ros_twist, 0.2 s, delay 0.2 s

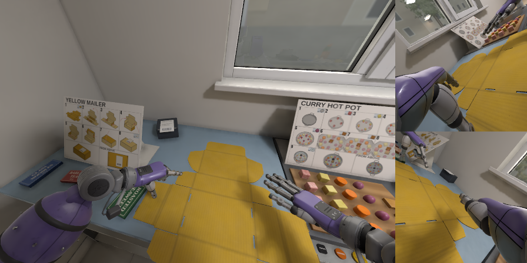R 420 -202 838, 25 20 -95, 73 61 32, 28, tips 55 104 74, 26 141 101, 4 153 102, -18 145 97. L 420 193 836, 25 -21 -94, -72 61 -33, 70, tips 17 11 124, 16 -106 124, 6 -43 75, -10 -40 67. Base. Camera 184 21 1282, 78 19 -60, 24 -97 0

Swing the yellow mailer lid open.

right_twist: {linear: {x: -0.160, y: 0.092, z: -0.048}, angular: {x: -0.10, y: 0.06, z: 0.57}}
right_gripper: {position: 0.028}
right_thumb: {thumb_x: 0.000, thumb_y: 0.000, thumb_z: 0.000}
right_index: {index_x: 0.000, index_y: 0.000, index_z: 0.000}
right_middle: {middle_x: 0.000, middle_y: 0.000, middle_z: 0.000}
right_ring: {ring_x: 0.000, ring_y: 0.000, ring_z: 0.000}
left_twist: {linear: {x: 0.171, y: -0.036, z: -0.019}, angular: {x: -0.21, y: -0.20, z: -0.24}}
left_gripper: {position: 0.050}
left_thumb: {thumb_x: -0.001, thumb_y: -0.046, thumb_z: -0.005}
left_index: {index_x: -0.002, index_y: 0.036, index_z: -0.009}
left_middle: {middle_x: 0.000, middle_y: 0.000, middle_z: 0.000}
left_ring: {ring_x: 0.000, ring_y: 0.000, ring_z: 0.000}
cmd_vel: {linear: {x: 0.000, y: 0.000}, angular: {z: 0.00}}
